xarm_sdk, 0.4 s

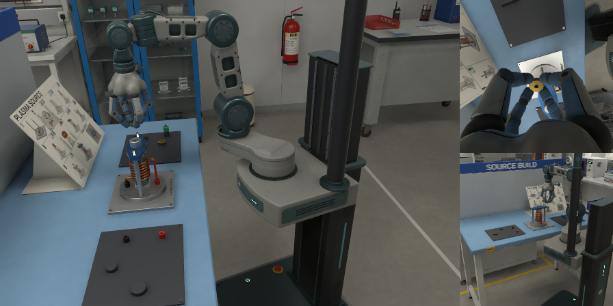R 453 -194 1086, 0 0 -100, -21 98 0, 24, tips 0 -21 157, 21 0 157, 0 22 157, -22 0 157. Base. Camera 601 934 1552, -34 -81 -47, -92 40 -3
arm.set_servo_cartesian([453.0, -193.8, 1086.0, -179.8, 0.1, -167.7])
arm.set_gripper_position(127)
arm.move_thumb(0.0, -20.9, 157.0)
arm.move_index(21.4, 0.0, 157.0)
arm.move_middle(0.0, 22.2, 156.8)
arm.move_ring(-21.7, 0.0, 157.0)
base.move(0.0, 0.0, 0.0)

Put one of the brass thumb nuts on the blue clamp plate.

arm.set_servo_cartesian([450.7, -155.4, 1107.7, -180.1, -0.1, -155.6])
arm.set_gripper_position(50)
arm.move_thumb(0.0, -11.2, 152.7)
arm.move_index(6.3, 0.0, 149.7)
arm.move_middle(0.0, 8.2, 150.5)
arm.move_ring(-6.7, 0.0, 149.8)
